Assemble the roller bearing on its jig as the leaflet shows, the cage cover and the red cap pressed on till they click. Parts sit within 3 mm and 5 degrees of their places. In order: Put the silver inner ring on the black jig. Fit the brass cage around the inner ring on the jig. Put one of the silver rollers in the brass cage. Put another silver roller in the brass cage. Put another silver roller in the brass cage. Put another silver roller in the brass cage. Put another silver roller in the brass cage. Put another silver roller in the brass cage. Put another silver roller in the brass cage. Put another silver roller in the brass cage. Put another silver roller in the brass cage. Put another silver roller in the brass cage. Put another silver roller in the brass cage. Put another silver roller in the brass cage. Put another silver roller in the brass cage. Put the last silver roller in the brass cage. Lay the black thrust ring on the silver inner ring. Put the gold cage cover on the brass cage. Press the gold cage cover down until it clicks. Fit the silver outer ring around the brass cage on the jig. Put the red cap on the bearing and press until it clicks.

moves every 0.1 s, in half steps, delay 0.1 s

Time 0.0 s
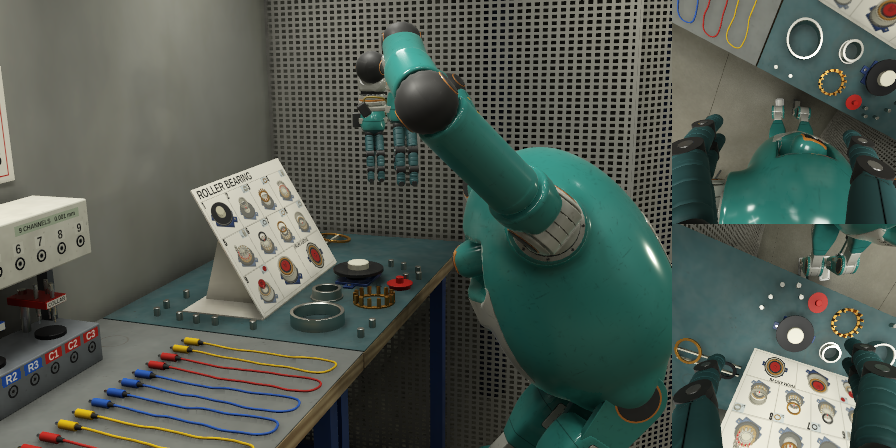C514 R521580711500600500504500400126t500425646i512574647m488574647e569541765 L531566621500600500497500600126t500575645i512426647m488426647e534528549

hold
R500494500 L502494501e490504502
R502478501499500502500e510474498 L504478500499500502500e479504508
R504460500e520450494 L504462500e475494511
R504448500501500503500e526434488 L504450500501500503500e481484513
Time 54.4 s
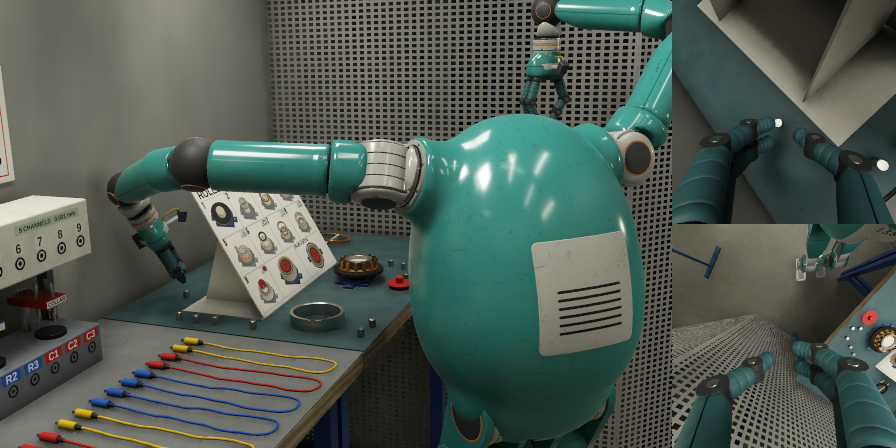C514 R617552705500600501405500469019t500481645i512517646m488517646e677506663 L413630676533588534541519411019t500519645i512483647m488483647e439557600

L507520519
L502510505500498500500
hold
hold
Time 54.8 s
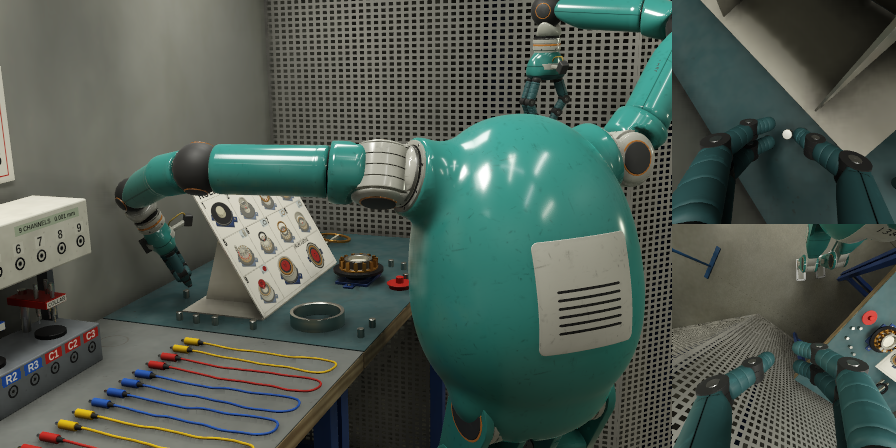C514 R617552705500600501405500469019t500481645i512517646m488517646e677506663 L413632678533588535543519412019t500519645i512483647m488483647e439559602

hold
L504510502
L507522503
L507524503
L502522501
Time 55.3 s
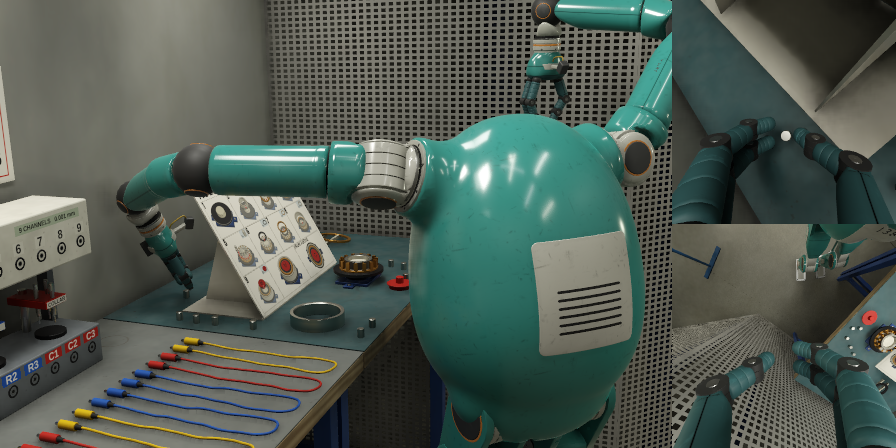C514 R617552705500600501405500469019t500481645i512517646m488517646e677506663 L415636679533588535543519412019t500519645i512483647m488483647e439560603

L500518500
L500512500
L500506500
hold
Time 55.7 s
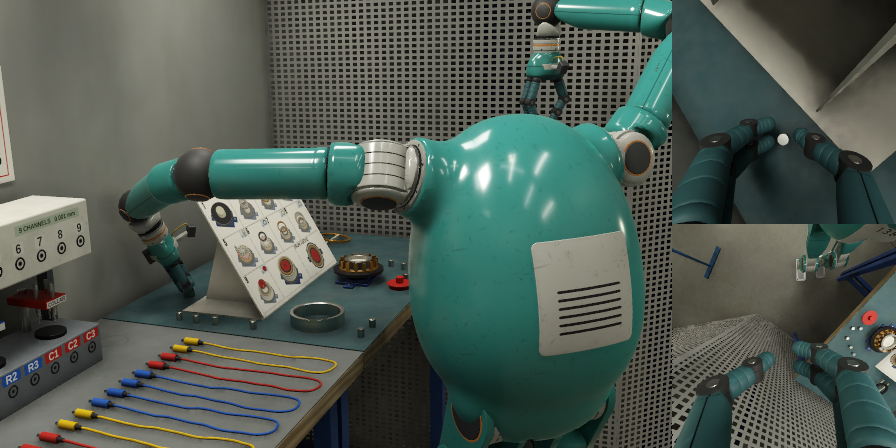C514 R617552705500600501405500469019t500481645i512517646m488517646e677506663 L415639679533588535543519412019t500519645i512483647m488483647e439562603

hold
Lt500496500i500505500m500505500
Lt500495500m500506500
Lt500495500i500506500m500506500
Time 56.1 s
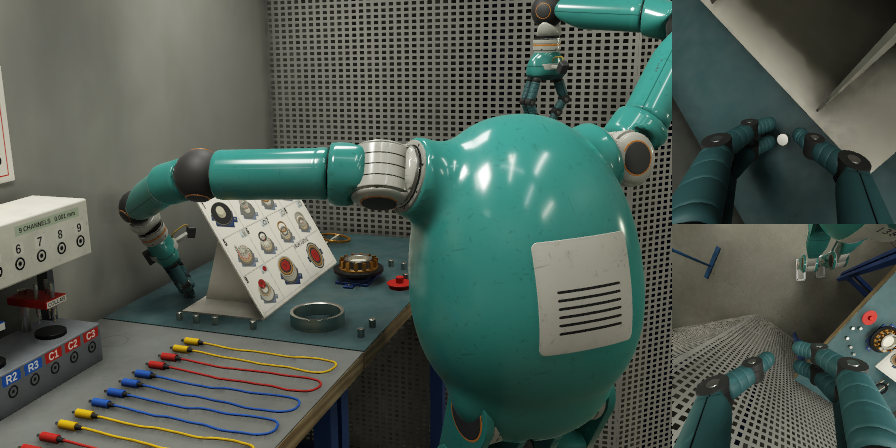C514 R617552705500600501405500469019t500481645i512517646m488517646e677506663 L415639679533588535543519412013t500516645i512486647m488486647e439562603

Lt500495500i500506500m500506500
Lt500498500i500506500m500501500
Lt500501500i500506500m500501499
Lt500498499i500501499m500504498
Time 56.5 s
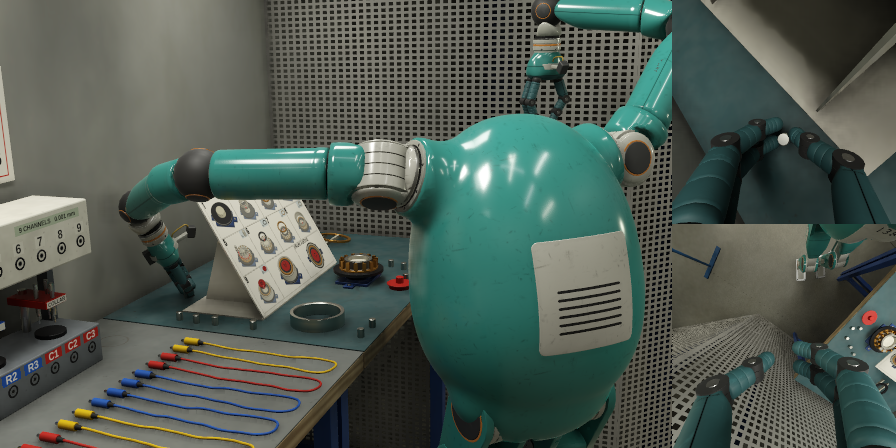C514 R617552705500600501405500469019t500481645i512517646m488517646e677506663 L415639679533588535543519412007t500514646i512493647m488488647e439562603

Lt500494498i500502498m500506498
Lt500492497i500502498m500507498
hold
Lt500495498
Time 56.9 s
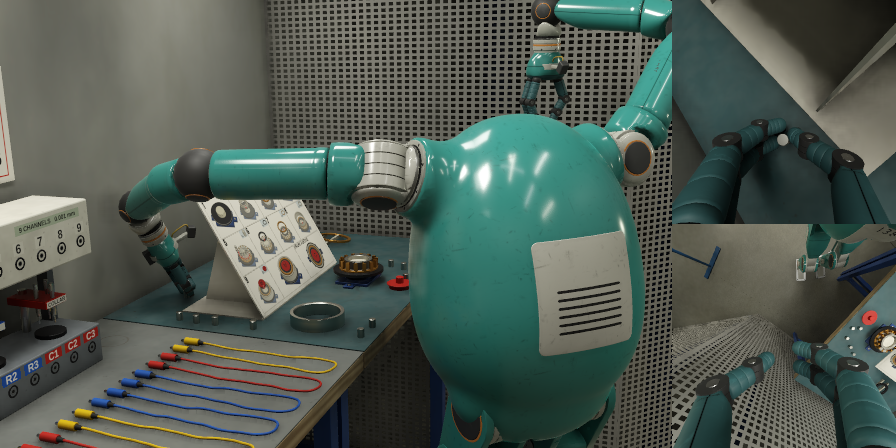C514 R617552705500600501405500469019t500481645i512517646m488517646e677506663 L415639679533588535543519412003t500512645i512495645m488488647e439562603

Lm500508497
hold
L500498500
L500492500
L499482497
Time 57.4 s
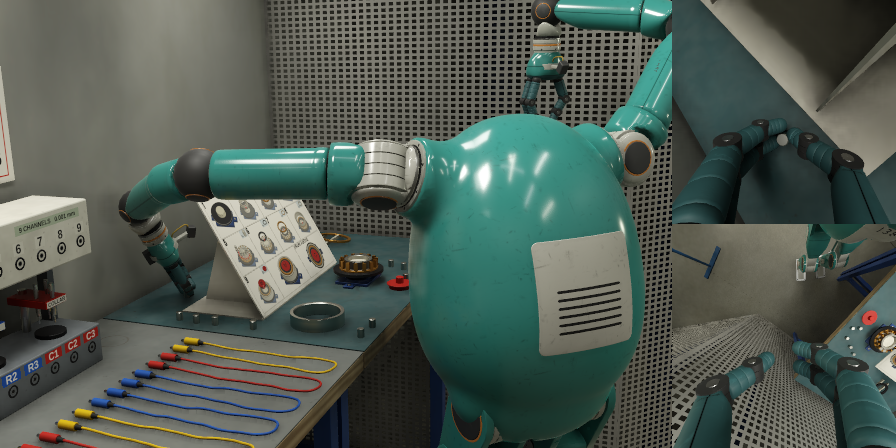C514 R617552705500600501405500469019t500481645i512517646m488517646e677506663 L415638679533588535543519412003t500512645i512495645m488488647e439561603

L494462484
L487446465
L479450437
L472466412501502498500
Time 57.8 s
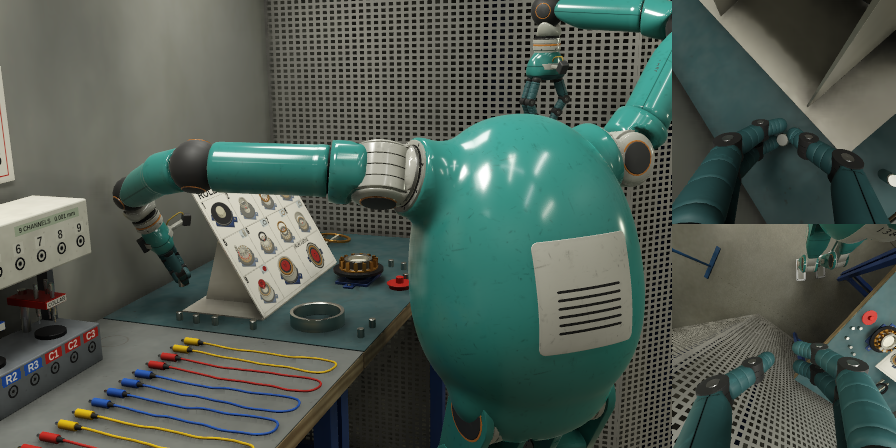C514 R617552705500600501405500469019t500481645i512517646m488517646e677506663 L412629671532588535543519412003t500512645i512495645m488488647e438555595

L468482399
L470492398
L485494398500504500500
L507494400500510500500
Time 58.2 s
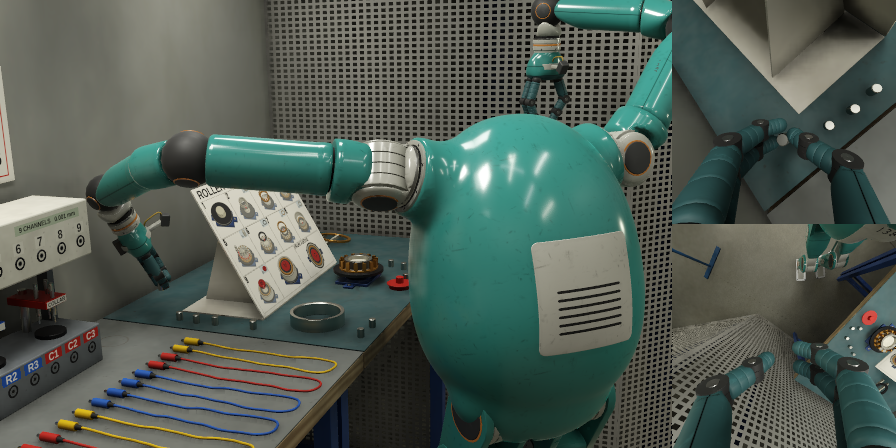C514 R616552705500600501405500469019t500481645i512517646m488517646e677506663 L406626649533588535541520411003t500512645i512495645m488488647e439550581

L539494412500518500500
L567494427500524500500
L585496445498528499500
L595496458498532499500
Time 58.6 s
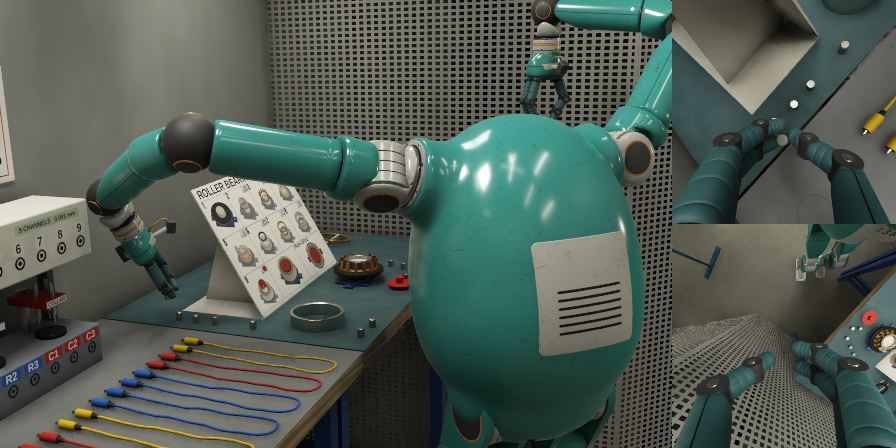C514 R617552705500600501405500469019t500481645i512517646m488517646e677506663 L419625632538588529526520406003t500512645i512495645m488488647e444540567

L598496464498534499500
L598496464500534500500
L599496462501534498500
L598496464499534497500
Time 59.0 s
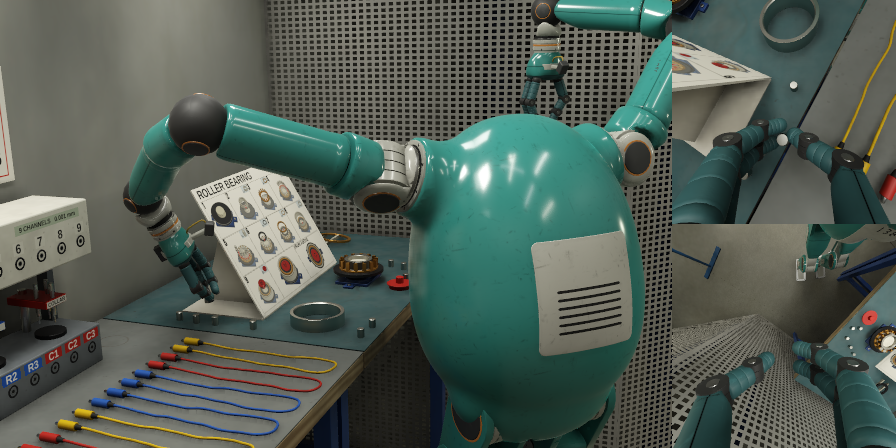C514 R617552705500600501405500469019t500481645i512517646m488517646e677506663 L444623622545588517498520402003t500512645i512495645m488488647e449533559

L600496469498534499500e519484474
L601494483498534499500
L596494512501534498500
L590498539499534497500
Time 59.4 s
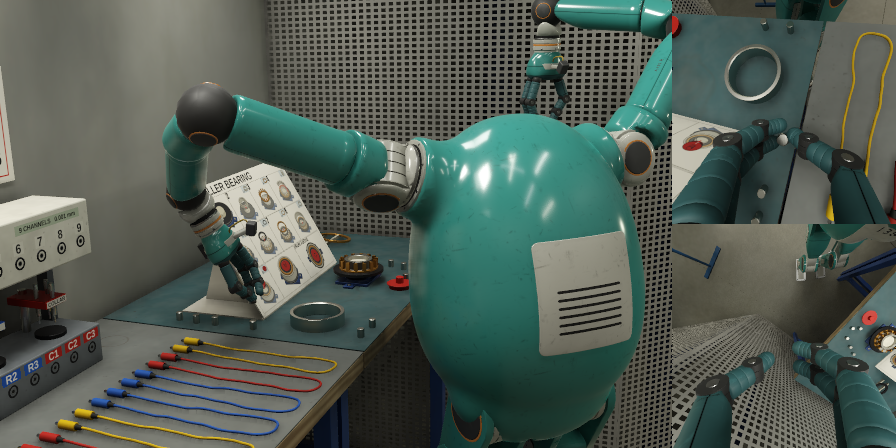C514 R617552705500600501405500469019t500481645i512517646m488517646e677505663 L463622620548588506476520405003t500512645i512495645m488488647e452530556

L571498570498532499500
L555496591500532500500
L544496600501534498500
L541498603501534498500
